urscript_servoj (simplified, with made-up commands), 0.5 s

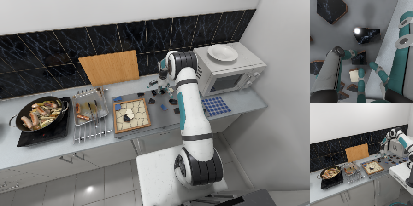R joints 6 58 75 0 47 37, 699 -63 85, -1 0 -100, 73 -69 -1, 47, tips 0 -31 146, 113 -37 129, 18 25 147, -19 26 146, -111 -36 131. Torso joints 861. Base. Camera 15 169 898, 57 -14 -81, -24 -97 0
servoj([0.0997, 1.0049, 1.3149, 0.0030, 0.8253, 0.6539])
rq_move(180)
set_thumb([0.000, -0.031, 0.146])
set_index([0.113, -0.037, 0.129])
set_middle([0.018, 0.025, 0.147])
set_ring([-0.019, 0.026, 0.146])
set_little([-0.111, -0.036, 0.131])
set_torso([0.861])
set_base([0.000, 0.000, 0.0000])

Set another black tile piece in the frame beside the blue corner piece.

servoj([0.0999, 1.0137, 1.3132, 0.0030, 0.8161, 0.6537])
rq_move(210)
set_thumb([0.000, -0.021, 0.144])
set_index([0.111, -0.036, 0.131])
set_middle([0.012, 0.016, 0.145])
set_ring([-0.013, 0.018, 0.144])
set_little([-0.111, -0.036, 0.130])
